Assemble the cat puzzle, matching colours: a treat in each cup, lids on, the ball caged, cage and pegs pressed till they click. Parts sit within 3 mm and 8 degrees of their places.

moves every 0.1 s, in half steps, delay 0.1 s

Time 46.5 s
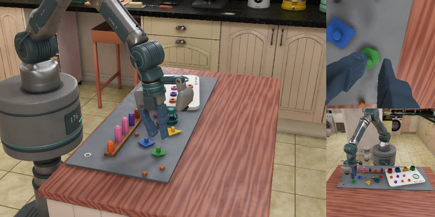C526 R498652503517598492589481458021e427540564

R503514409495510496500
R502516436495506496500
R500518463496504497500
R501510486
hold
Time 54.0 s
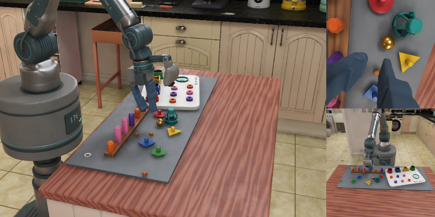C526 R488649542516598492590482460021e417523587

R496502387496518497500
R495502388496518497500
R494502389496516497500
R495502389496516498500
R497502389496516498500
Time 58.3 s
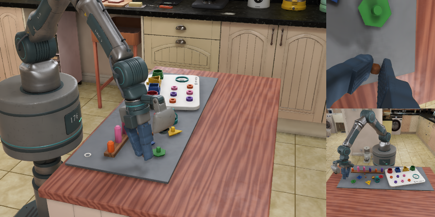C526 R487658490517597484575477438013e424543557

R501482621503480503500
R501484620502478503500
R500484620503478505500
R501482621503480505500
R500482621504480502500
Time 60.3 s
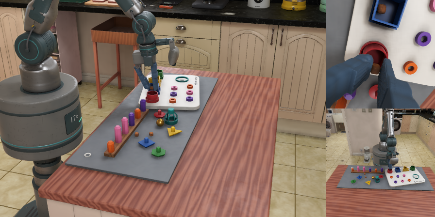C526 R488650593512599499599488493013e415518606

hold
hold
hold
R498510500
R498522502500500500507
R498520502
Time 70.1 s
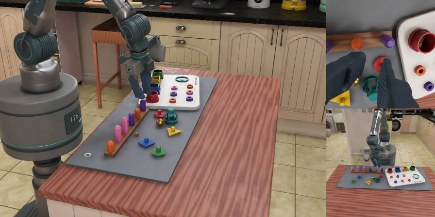C526 R482643565510598519556479580023e413520590

R484502410501462497500
R485514411501462497500
R486528415501462497500
R487546431499468498500
R491558451500478500500
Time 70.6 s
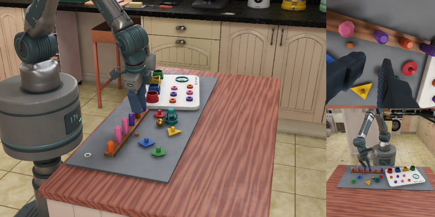C526 R479646542505597524525475594023e417527576

R495554475500488500500
R497540492
R498518500
hold
R498498502
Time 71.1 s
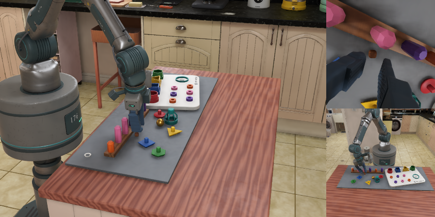C526 R478657535503597525514475596023e422534568

hold
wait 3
R499496504
hold
hold
R501498504
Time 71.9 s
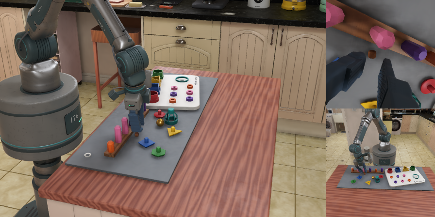C526 R478657535503597525515475596023e422533568

hold
hold
R498512502
R498526502
R498534502
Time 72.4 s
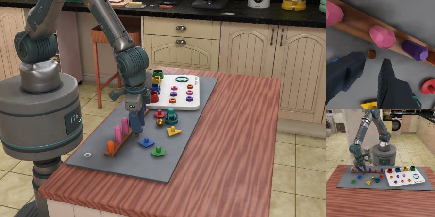C526 R478659535503597525515475596023e422534568

R498532502
R496526503
R498518502
R498508502
hold
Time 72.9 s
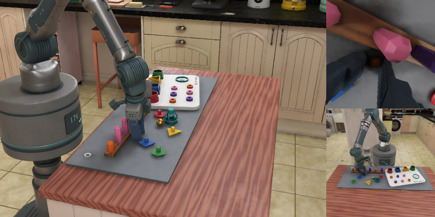C526 R478666535503597525515475596023e425537565

hold
hold
R499504504500500500490
hold
hold
hold
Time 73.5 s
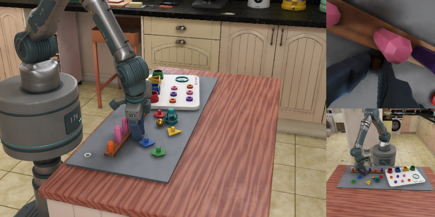C526 R478666535503597524515476596013e425537566

R501496504
R499480504
R499456506
R501424518
R503404534
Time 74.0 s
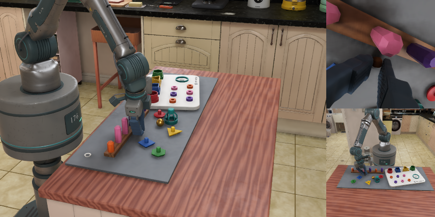C526 R478661536503597525515475596013e424536567

R506404562498498500500
R509422586
R513450607498496500500
R515472615496498501500
R513490619496498501500
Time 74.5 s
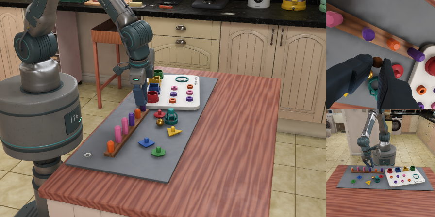C526 R480643555502597522513478597013e416524582

R513498621498498500500
R513502621498496500500
R514502621
R515502621498498498500
R514504619498498498500
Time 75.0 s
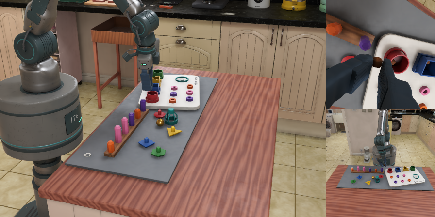C526 R484643584501598519511481598013e415519597

R514502619
R514502619500498500500
R516504621498498500500
R515504621498496500500
R515504621
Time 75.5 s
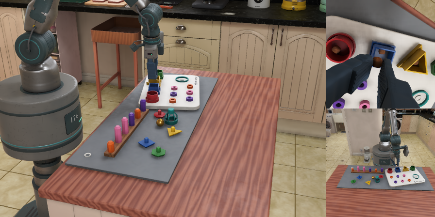C526 R488644614501599515509485598013e415518609

R514504619500498500500
R513504619498498500500
R515506617
R513510607500498500500
R512512593500498500500
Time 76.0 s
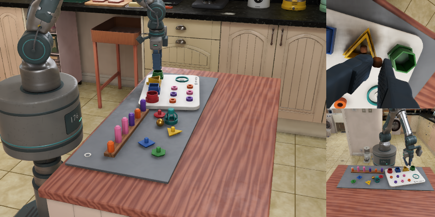C526 R491646644500599513508487599013e419520621

R509516565
R505516542
R501510516
R500502504
R498498498
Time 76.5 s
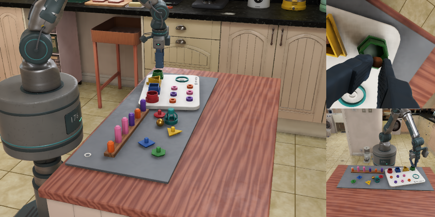C526 R493650657500599512507488599013e424524628

hold
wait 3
R498498494
hold
hold
hold
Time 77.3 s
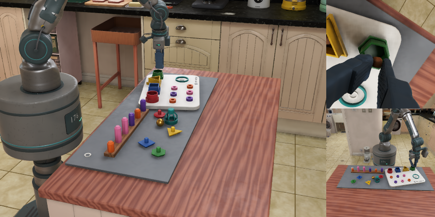C526 R493650656500599512507488599013e424524628

R498510498
R498520498498498500507
R498518498
R500504500500500498500
R498496498
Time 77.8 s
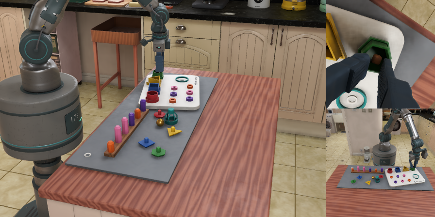C526 R493653656500599512506488599020e426525629

hold
R498490500
R498482500
R497474488
R498470466498502500500
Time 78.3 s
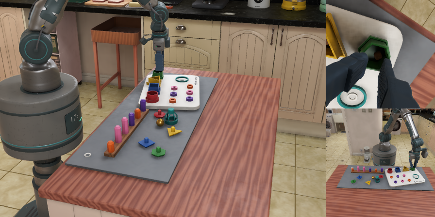C526 R493651656500599512506488599020e425524628

R499474432496506502500
R501482402496510502505
R500492384496510500500
R499496379496510500500
R499498379494510501500
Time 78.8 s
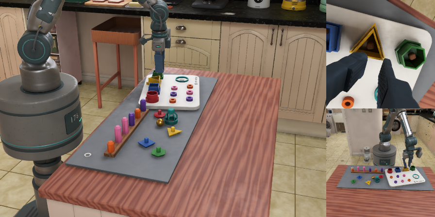C526 R494647635500600510513490599025e422521621

R499500377492512501500
R498502377492510501500
R500502378494510501500
R500502378494510501500
R500504379494512501500
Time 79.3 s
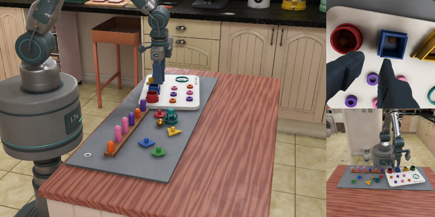C526 R494648605500600506522494597025e422521610

R500508379492510500500
R500514382492510500500
R500522394494510500500
R501530412494508502500
R500534441
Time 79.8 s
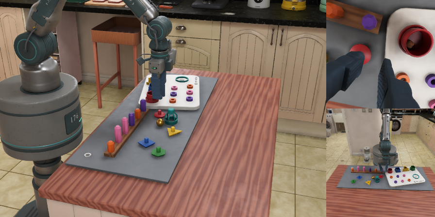C526 R495651577500600502530498595025e425524598

R501532470496502499500
R499518492
R497506499
hold
hold
hold
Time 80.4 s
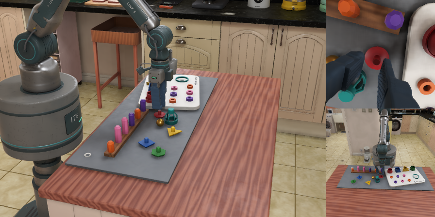C526 R495657571499600500532500595025e429528594

R499498503
R499498504
hold
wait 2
R498514501
R498530501
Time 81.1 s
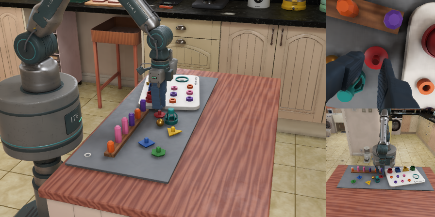C526 R495657571499600500532500595025e429528594

R498534501
R498524501
R496512501
R499504503
hold
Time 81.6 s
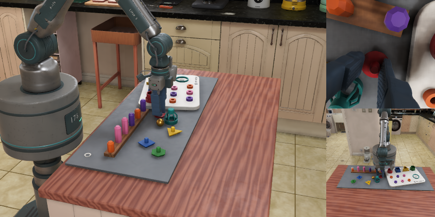C526 R495664571499600500532500595025e433531593

R500498500502500499484
R498498501
hold
hold
R498494501
R498480505500500500497
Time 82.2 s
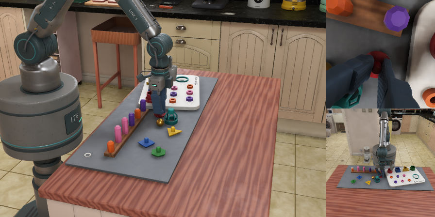C526 R495664571500600501532499595012e433531593

R494462513500500500497
R487442536502500499497
R480430560502500499497
R476428578504500499497
R472436584504500499497
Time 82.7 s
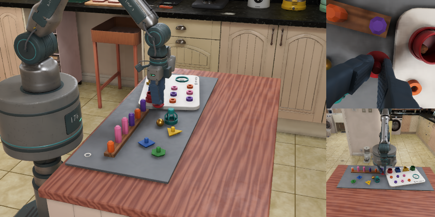C526 R493654578500600501532499595012e426525597

R473456577506500498497
R478478567506500500505
R485504543504500501500
R491520522
R496518508
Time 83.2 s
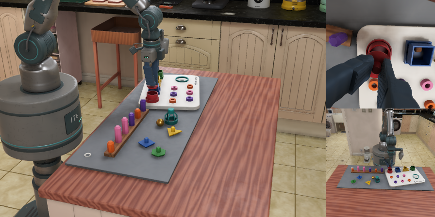C526 R488645595501600504532496595012e416519605

hold
hold
hold
hold
R497498499
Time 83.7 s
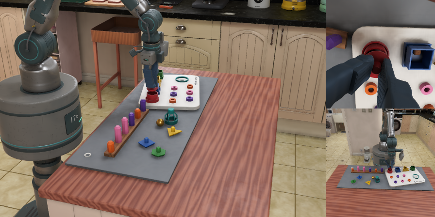C526 R487648596501600505532495595012e418519605

hold
R497498499
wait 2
R497508499502500499500
R497518499
R497522499
R500516500
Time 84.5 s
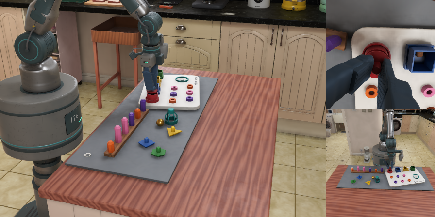C526 R487651595501600506532494595012e419520605

R498508501
R498504501500500500510
hold
hold
hold
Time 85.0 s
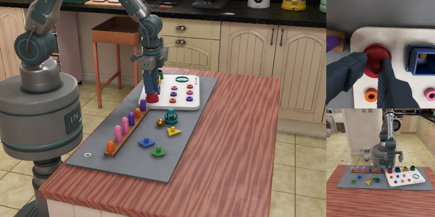C526 R487653595501600506532494595022e421521604

R498498501
R499492503
R499482504
R499468498
R499460485
R503458454
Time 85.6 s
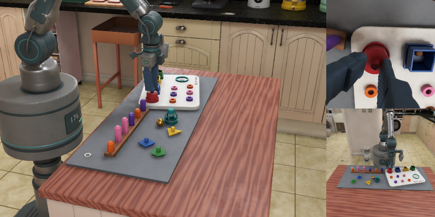C526 R487649595501600506532494595022e419520605

R506464424
R507478398498500501500
R507494390496500501504
R506506388
R506512388
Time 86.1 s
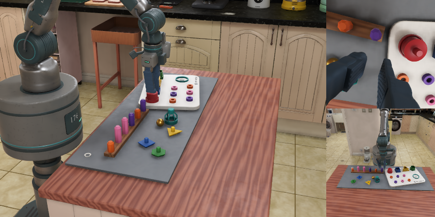C526 R489643574501600505532495595022e418520598

R506514388496500499500
R508514387
R508514387
R508516387496500501500
R509516389
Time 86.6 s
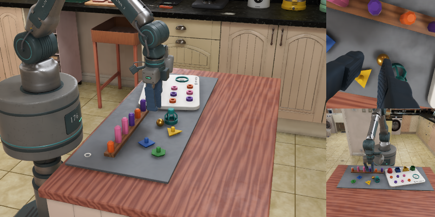C526 R492647545501600504532496595026e424527584

R507516390496500501500
R507516390496500499500
R508518394
R508520404496500499500
R506522420
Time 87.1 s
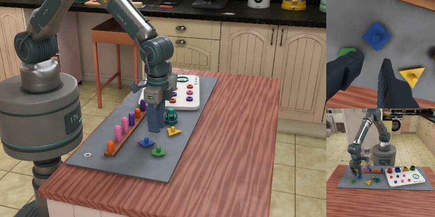C526 R494652517500600502532498595026e430538569

R504522444
R501518466
R499510485
hold
hold
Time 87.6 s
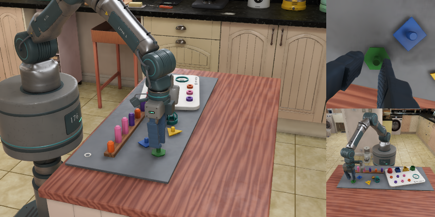C526 R495657506500600501532499595026e433547561

R499496503498500501500
hold
hold
R499514504
R499530504
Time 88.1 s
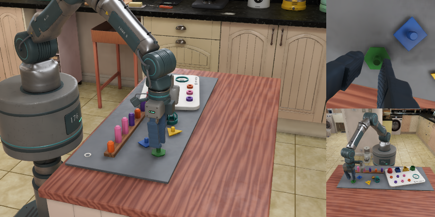C526 R495657506499600501532500595026e433547561

R499534504500502500500
R499524503
R497510503
R497504503
hold
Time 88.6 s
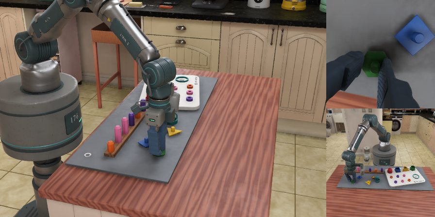C526 R495664507499600501532500595026e434549560

hold
R498498501500500500483
hold
hold
R499496503
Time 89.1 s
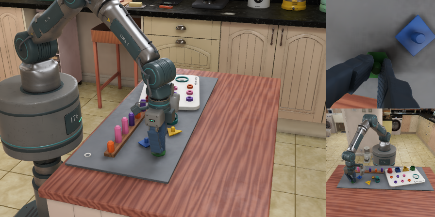C526 R495664506499600501532499595012e434550559

R499494503
R498478507500500500497
R499458515500500500497
R499442545499500498497
R497436575500500500505
